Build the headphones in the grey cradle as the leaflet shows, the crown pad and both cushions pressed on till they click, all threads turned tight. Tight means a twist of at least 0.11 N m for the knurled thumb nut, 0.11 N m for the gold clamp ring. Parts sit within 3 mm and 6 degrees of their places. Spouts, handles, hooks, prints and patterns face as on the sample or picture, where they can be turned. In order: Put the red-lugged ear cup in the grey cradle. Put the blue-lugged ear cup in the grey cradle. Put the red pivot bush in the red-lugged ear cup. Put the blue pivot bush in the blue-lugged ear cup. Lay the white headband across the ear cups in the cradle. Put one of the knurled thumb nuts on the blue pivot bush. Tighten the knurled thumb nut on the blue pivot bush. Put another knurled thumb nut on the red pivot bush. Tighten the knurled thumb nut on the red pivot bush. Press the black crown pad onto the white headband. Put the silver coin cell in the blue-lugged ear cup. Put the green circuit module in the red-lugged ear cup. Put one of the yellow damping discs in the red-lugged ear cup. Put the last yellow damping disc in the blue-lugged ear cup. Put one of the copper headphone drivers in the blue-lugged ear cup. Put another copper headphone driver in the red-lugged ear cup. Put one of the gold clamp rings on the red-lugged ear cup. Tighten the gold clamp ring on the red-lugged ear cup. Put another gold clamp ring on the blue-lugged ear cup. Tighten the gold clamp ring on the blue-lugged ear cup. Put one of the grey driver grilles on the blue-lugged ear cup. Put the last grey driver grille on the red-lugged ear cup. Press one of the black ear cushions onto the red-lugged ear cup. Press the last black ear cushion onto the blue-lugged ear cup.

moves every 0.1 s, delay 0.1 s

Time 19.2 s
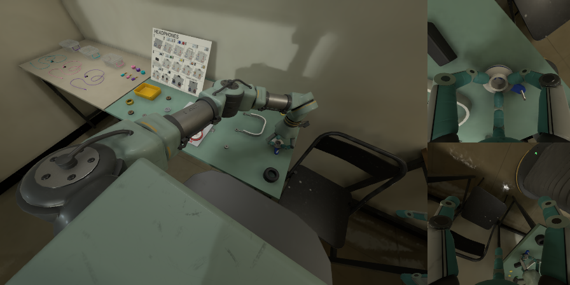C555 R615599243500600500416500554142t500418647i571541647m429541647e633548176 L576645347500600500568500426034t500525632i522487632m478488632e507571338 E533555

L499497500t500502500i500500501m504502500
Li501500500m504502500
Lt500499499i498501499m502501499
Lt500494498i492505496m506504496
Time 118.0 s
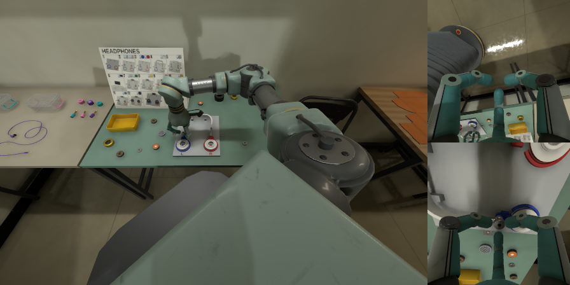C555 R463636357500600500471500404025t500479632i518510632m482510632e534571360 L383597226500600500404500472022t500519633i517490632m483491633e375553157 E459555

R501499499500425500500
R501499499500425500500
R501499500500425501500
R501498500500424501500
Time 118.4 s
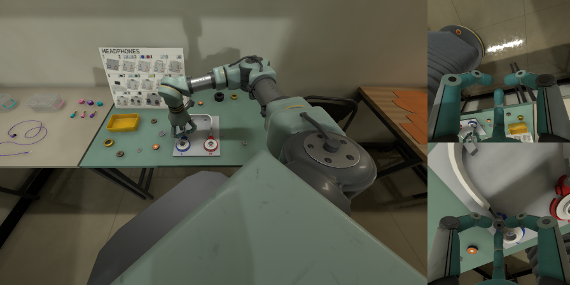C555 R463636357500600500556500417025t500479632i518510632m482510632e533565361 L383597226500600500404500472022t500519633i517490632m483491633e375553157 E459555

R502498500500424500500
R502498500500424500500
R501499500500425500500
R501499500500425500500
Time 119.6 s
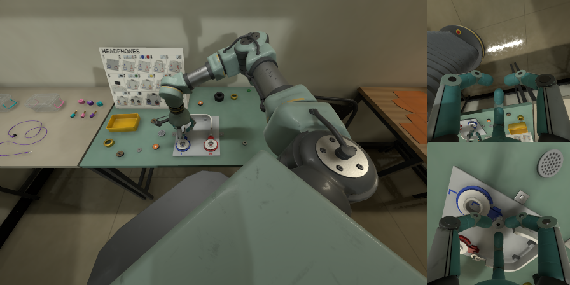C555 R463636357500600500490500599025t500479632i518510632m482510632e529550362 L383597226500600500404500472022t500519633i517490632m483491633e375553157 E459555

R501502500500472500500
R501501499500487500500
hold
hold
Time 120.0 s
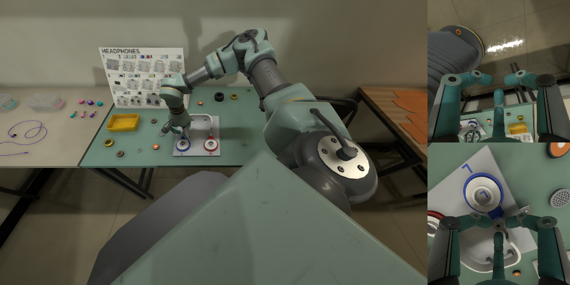C555 R463637357500600500449500586025t500479632i518510632m482510632e528549362 L383597226500600500404500472022t500519633i517490632m483491633e375553157 E459555

hold
R502499500500502500500t500504500i497498500m504498500
R502499500500504500500t500505500i496498500
R501499500500511500500m504498500
R501498500500519500500t500504500i496498500m504498500
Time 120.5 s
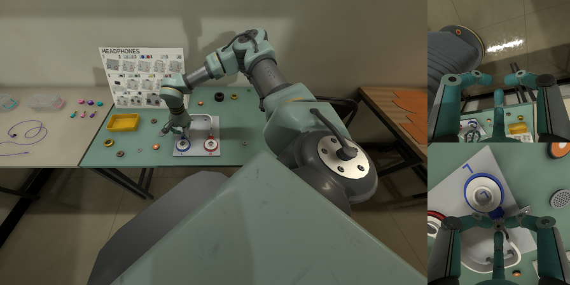C555 R463638357500600500450500586020t500482632i516509632m484509633e528549362 L383597226500600500404500472022t500519633i517490632m483491633e375553157 E459555

R501499500500532500500t500498500i501500500m504498500
R501499500500545500500m502499500
R501500499500558500500t500501499i497499498m502498498
R501499499500567500500t500505498i495497497m502498497
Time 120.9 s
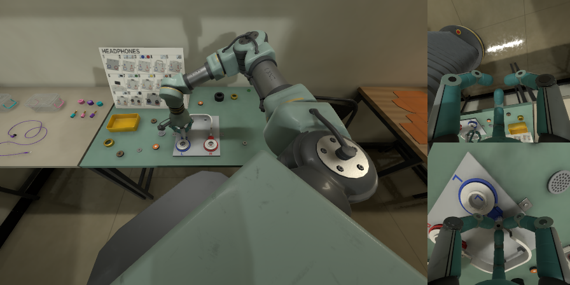C555 R463637357500600500480500598017t500482632i515508633m488508633e528550362 L383597226500600500404500472022t500519633i517490632m483491633e375553157 E459555

R501499499500571500500
R501499500501573500500
R501499500500573500500t500503498
R502499500500573500500m502498499
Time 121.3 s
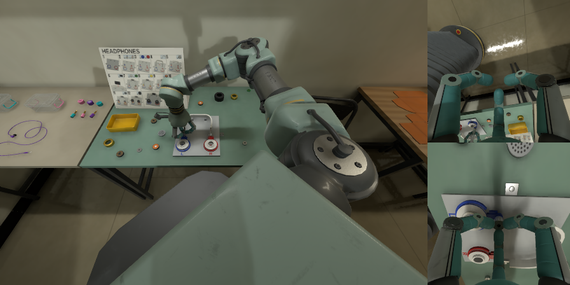C555 R463637357500600500556500583015t500483632i514508632m488507631e530555362 L383597226500600500404500472022t500519633i517490632m483491633e375553157 E459555

R502499500500573501500
R502499500500574500500
R501499499500574500500
R501500499500573500500t500504498i496496498
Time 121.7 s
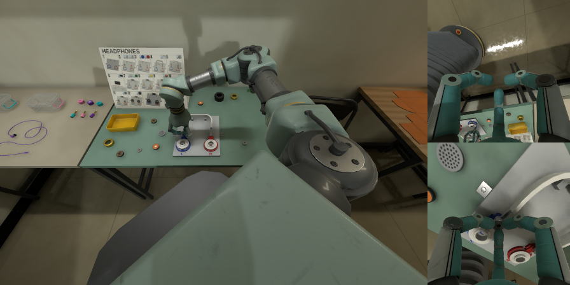C555 R463637357499600500599501512015t500483632i514508632m488507632e532559362 L383597226500600500404500472022t500519633i517490632m483491633e375553157 E459555

R501500500500573500500i495495497m503497498
R501500500500573500500t500505497i494495496m504497498
R501500500500574500500
R501500500500574500500t500506496i494494495m505496497
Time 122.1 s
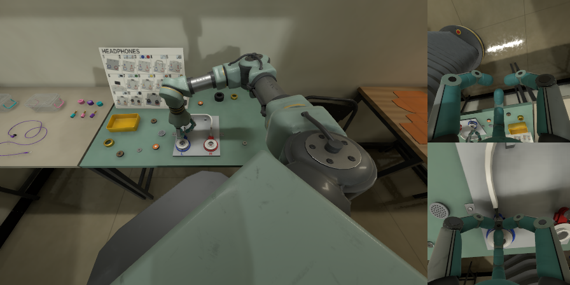C555 R463637357499600500574500432015t500483632i514508632m488507632e533565361 L383597226500600500404500472022t500519633i517490632m483491633e375553157 E459555

R502500500500573500500
R502500500500573500500
R502500500500573500500
R502500500500573500500
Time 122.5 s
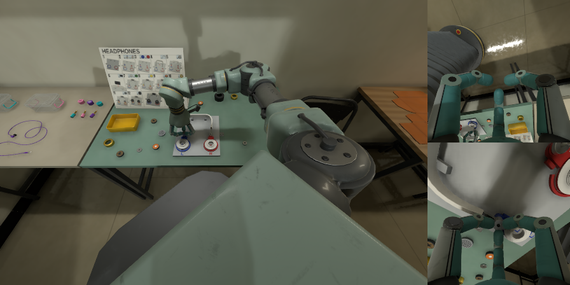C555 R463637357499600500497500400015t500483632i514508632m488506631e534570360 L383597226500600500404500472022t500519633i517490632m483491633e375553157 E459555

R502500499500573500500
R502500499499573500500
R502500499499574500500
R502500499499570500500
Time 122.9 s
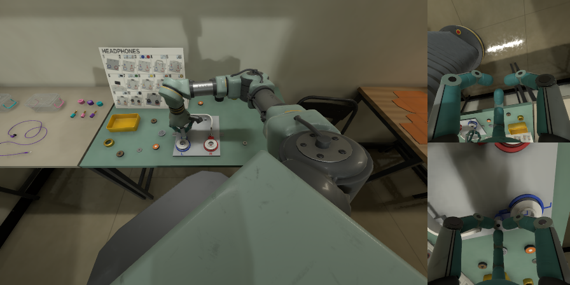C555 R463637357499600500422500437015t500483633i514508631m488506632e534576359 L383597226500600500404500472022t500519633i517490632m483491633e375553157 E459555

R502500499500550500500
hold
Rt500507495i495493496m505497497
hold
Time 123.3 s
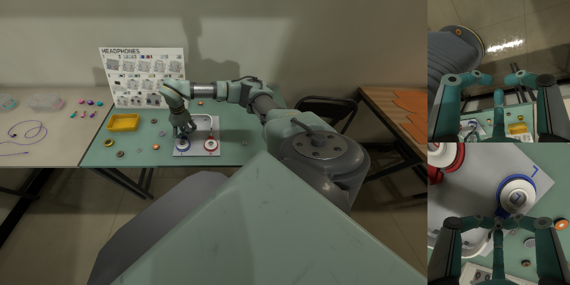C555 R463637357499600500400499497015t500483632i513508631m488506632e535581357 L383597226500600500404500472022t500519633i517490632m483491633e375553157 E459555

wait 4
R502499499t500506496i496495497m504498498
R502498499500497500500t500502498i498498499m502499499
R502497499500490500500t500499500i501500500m499500500
R502496499500480500500t500498500i502501500m498501500
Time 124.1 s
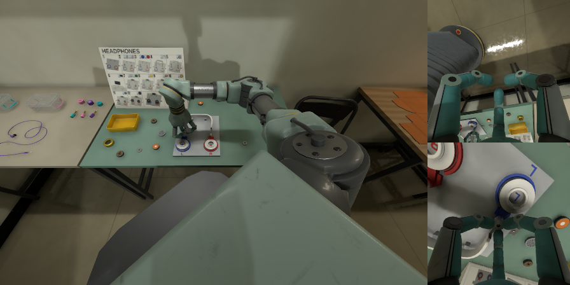C555 R463637357499600500400499497015t500483632i513508631m487506632e535581357 L383597226500600500404500472022t500519633i517490632m483491633e375553157 E459555

R501495499500461500500t500496500i503502500m497502500
R500495499500443500500t500496500i503502500m497502500
R500497499500430500500m496503500
R500498500500426500500
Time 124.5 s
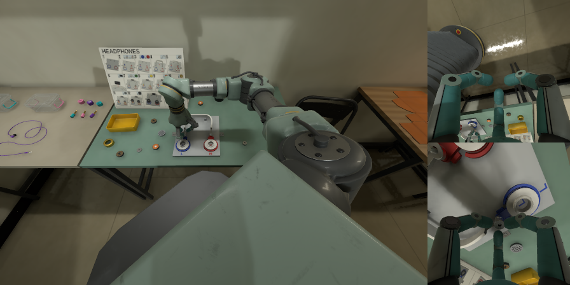C555 R463636357499600500413499451022t500480632i516510631m484508632e534578358 L383597226500600500404500472022t500519633i517490632m483491633e375553157 E459555

R501498500500425500500i501501501
R501498500500425500500
R501498500501425500500i501500501
R501499500500425500500
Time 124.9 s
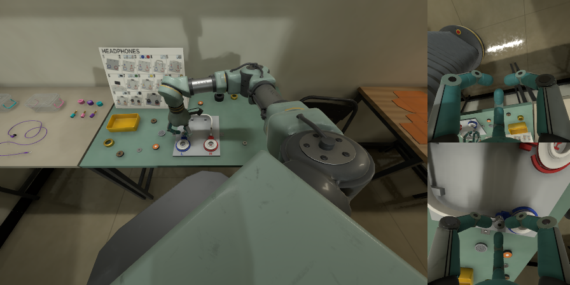C555 R463636357500600500482500402025t500479632i517510632m482510632e534571360 L383597226500600500404500472022t500519633i517490632m483491633e375553157 E459555

R501499500500425500500
R501499500500425500500
R501499499500424501500
R501498499500424501500
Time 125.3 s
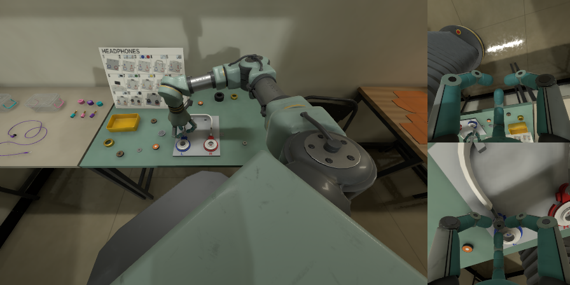C555 R463636357500600500564500423026t500479632i518510632m482510632e533565361 L383597226500600500404500472022t500519633i517490632m483491633e375553157 E459555

R502499499500424500500
R502499500500425500500
R501499500500425500500
R501498500500425500500
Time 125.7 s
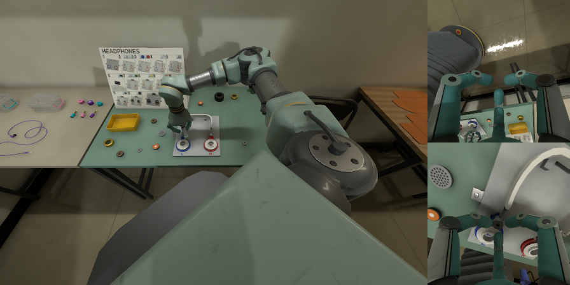C555 R463636357500600500600500502026t500479632i518510632m482510632e532559362 L383597226500600500404500472022t500519633i517490632m483491633e375553157 E459555

R501498500500425500500
R501498499500425500500
R501499499500425501500
R501499499500424501500
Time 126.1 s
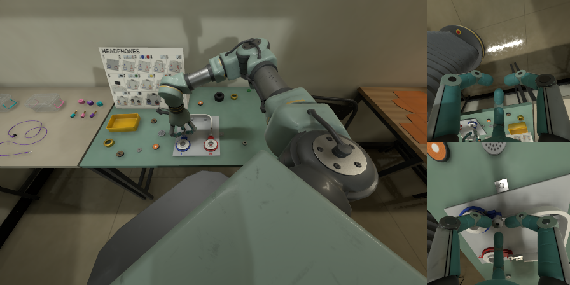C555 R463636357500600500562500578026t500479632i518510632m482510632e530554362 L383597226500600500404500472022t500519633i517490632m483491633e375553157 E459555

R501500500500424500500
R501502500500427500500
R501503500500438500500
R501503500500452500500
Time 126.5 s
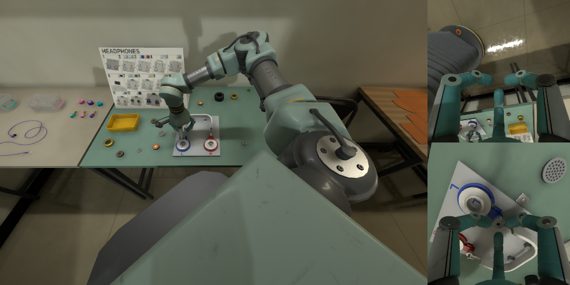C555 R463637357500600500480500598026t500479632i518510632m482510632e529550362 L383597226500600500404500472022t500519633i517490632m483491633e375553157 E459555

R501501500500471500500
hold
R501499500500496500500
hold
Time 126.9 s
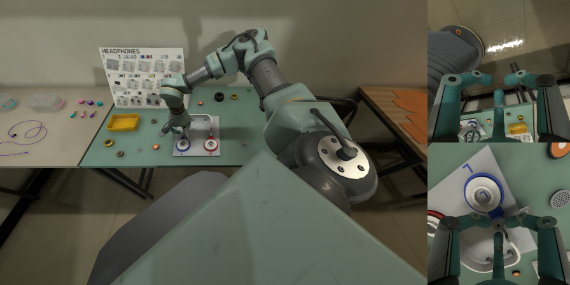C555 R463637357500600500448500586026t500479632i518510632m482510632e528549362 L383597226500600500404500472022t500519633i517490632m483491633e375553157 E459555

hold
R502499499500502500500t500504500i496498500m503498500
R502499499500505500500t500505500m504498500
R502499499500511500500i496498500m504498500
R501499500500519500500t500504500i496498500m504498500
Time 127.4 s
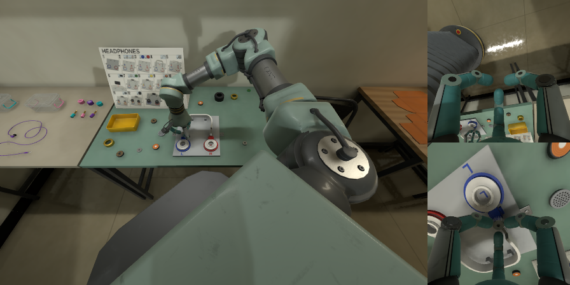C555 R463637357500600500450500586021t500482632i515509633m484509632e528549362 L383597226500600500404500472022t500519633i517490632m483491633e375553157 E459555

R501500500500532500500t500503500i499500500m504498500
R501500500500545500500t500498500m504498500
R502500500500558501500t500499500i498499499m501500500
R501500500500567500500t500502499i495497497m503498498
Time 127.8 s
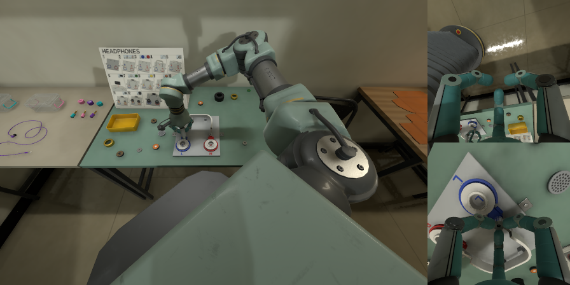C555 R463637357500600500480500598015t500484632i514508633m487508633e528550362 L383597226500600500404500472022t500519633i517490632m483491633e375553157 E459555

R501500499500572500500t500505498i495497497
R501500499500573500500m502497498
R502500499500573500500t500504498
R502500500500573500500t500504498i495496497m503496497
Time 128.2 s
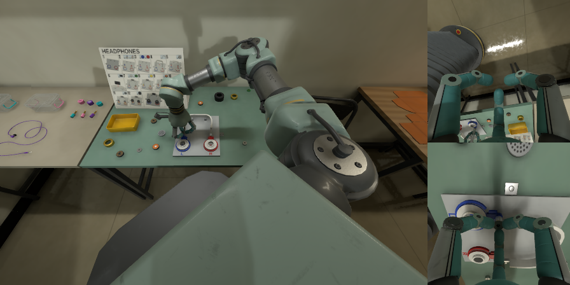C555 R463637357500600500556500583015t500483632i513508633m488508632e530554362 L382597226500600500404500472022t500519633i517490632m483491633e375553157 E459555

R502500500500573500500t500505497i495495496
R502500500500574500500i494495496m504495496
R502500500500574500500
R502500500500573500500t500507496i493494495m506495495
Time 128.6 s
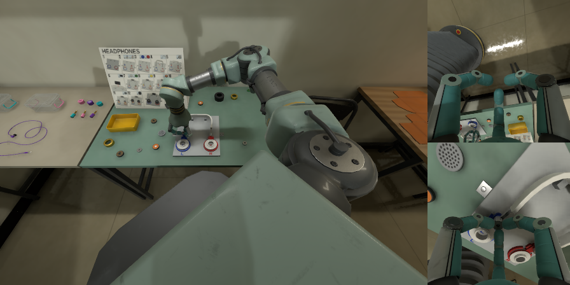C555 R463637357500600500599500511015t500483632i513508633m488507632e532559362 L383597226500600500404500472022t500519633i517490632m483491633e375553157 E459555

R502500500500573500500
R502500500500573500500
R502500500500574500500
R502500501500574500500
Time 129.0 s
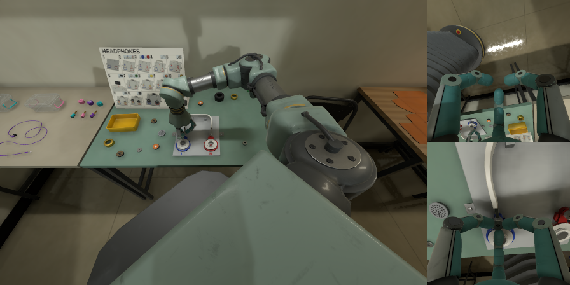C555 R464637357499600500574500432015t500483633i513508633m488507632e533565361 L383597226500600500404500472022t500519633i517490632m483491633e375553157 E459555

R502500501500574500500
R502500500500573500500
R503500500499573500500i494493495m506494496
R503500500499573500500
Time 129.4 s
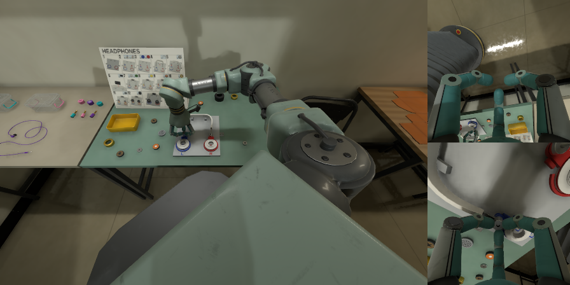C555 R463637357499600500496500400015t500483633i513508633m488507632e534570360 L383597226500600500404500472022t500519633i517490632m483491633e375553157 E459555

R503500500499574500500
R503500500500574499500
R504501500500574499500
R504501499500570500500
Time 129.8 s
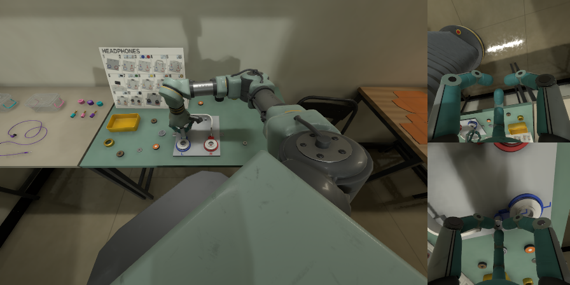C555 R463637357499600500422499437015t500483633i512508633m488508632e535576359 L383597226500600500404500472022t500519633i517490632m483491633e375553157 E459555

R504501499499550500500
hold
hold
hold
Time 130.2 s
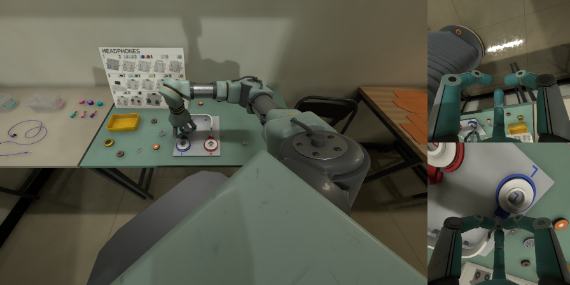C555 R463637357499600500400499497015t500484632i513508633m488508632e535581357 L383597226500600500404500472022t500519633i517490632m483491633e376553157 E459555

R504500499500500500500
Rt500507495m505493496
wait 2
R504500499500499500500t500506496i496494496m504495496
R504499499500497499500t500502499i499498499m501498499
R503498499500490499500t500499500i501500500m499500500
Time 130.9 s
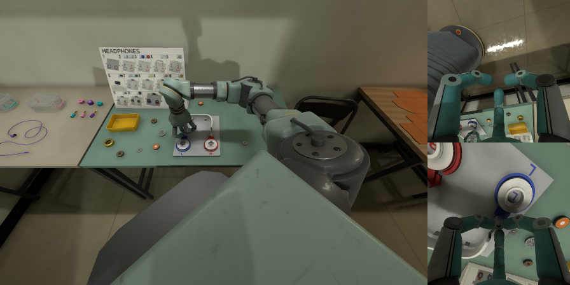C555 R463637357499600500400499498015t500484632i513508633m488508632e535581357 L383597225500600500404500472022t500519633i517490632m483491633e376553157 E459555

R503497499500480499500t500497500i502501500m498501500
R502496499500462500500t500495500i503501500m497501500
R501495499500445501500t500495500i504502500m497501500
R500496499500434500500t500497500i504502500m497501500 L501499500
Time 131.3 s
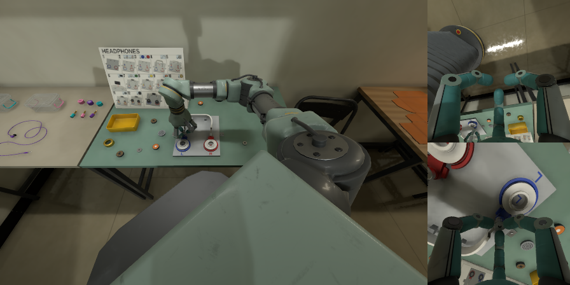C555 R464637357500600500402500479019t500482632i514509633m486510633e534579358 L383597226500600500404500472022t500519633i517490632m483491633e375553157 E459555

R499497500500430500500i503501500m497501500
R500498500500429500500
R500498500500429500500
R501499500500429500500
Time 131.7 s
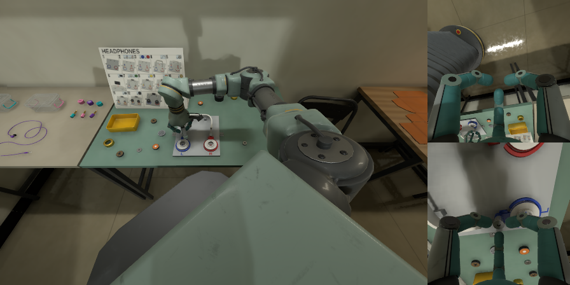C555 R463636357500600500447500415026t500479632i518511633m483511633e534573360 L382597226500600500404500472022t500519633i517490632m483491633e375553157 E459555

R501499500500429500500
R502499500500429500500
R501498500500429500500
R501498499500429500500
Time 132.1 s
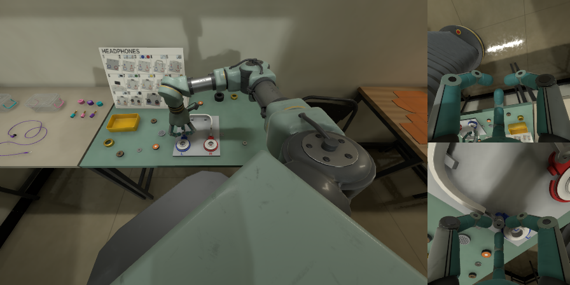C555 R463636357500600500527500404026t500479632i518511633m482511633e533567361 L383597226500600500404500472022t500519633i517490632m483491633e375553157 E459555

R501499499500428500500
R501499499500428500500
R501499500500429501500
R501498500500429501500
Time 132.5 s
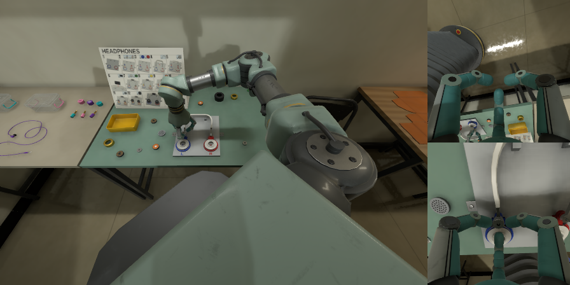C555 R463636357500600500590500456026t500479632i518511633m482511633e532562362 L383597226500600500404500472022t500519633i517490632m483491633e375553157 E459555

R502499500500429500500
R501500500500429500500
R501502499500431500500
R501503500500440500500
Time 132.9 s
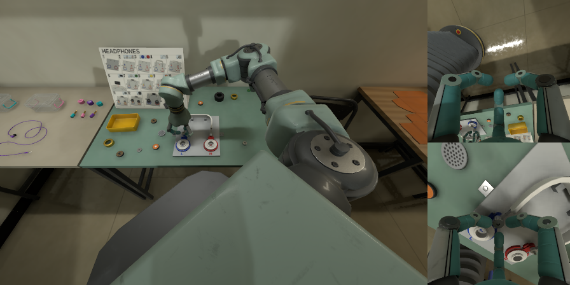C555 R463636357500600500593500537026t500479632i518511633m482511633e531557362 L382597226500600500404500472022t500519633i517490632m483491633e375553157 E459555

R501503500500453500500
R501502500500471500500
hold
hold
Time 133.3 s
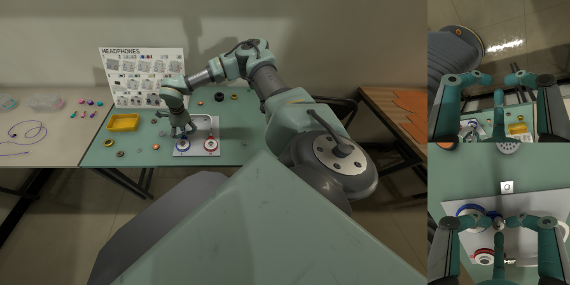C555 R463638357500600500556500583026t500479632i518511633m482511633e530554362 L383597226500600500404500472022t500519633i517490632m483491633e375553157 E459555

hold
hold
R501499500500502501500t500506500i496497500m504497500
R501499500500505501500
R502499500500511500500i496497500m504497500
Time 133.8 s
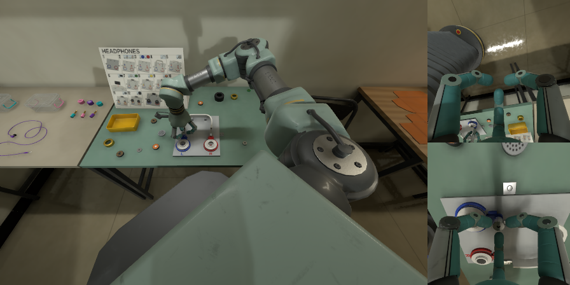C555 R463638357500600500553500585025t500480632i518511633m482511633e530554362 L383597226500600500404500472022t500519633i517490632m483491633e375553157 E459555

R502499499500518500500t500504501i495497500m505497500
R501499499500531500500t500499500i495497500
R501499499500543500500t500499499i498499499m501499499
R502500500500554500500t500503497i495497496m505497496
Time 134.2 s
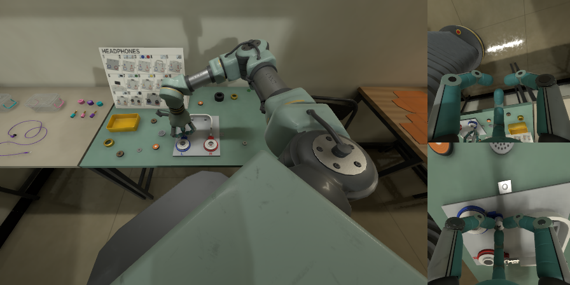C555 R463638357499600500568500573016t500484633i514508634m487508634e530555362 L383597226500600500404500472022t500519633i517490632m483491633e375553157 E459555

R502500500500558500500i495499496m504497496
R502501500500553500500m505496496
R502501500500544500500m504496497
R502501500500533500500
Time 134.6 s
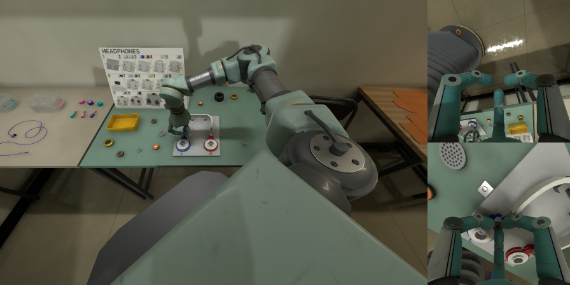C555 R463637357499600500598501519015t500484632i513506632m487508633e531559362 L382597226500600500404500472022t500519633i517490632m483491633e375553157 E459555

R502501500500526500500
R502501500500521500500
R502501500500519500500
R502501500500513500500
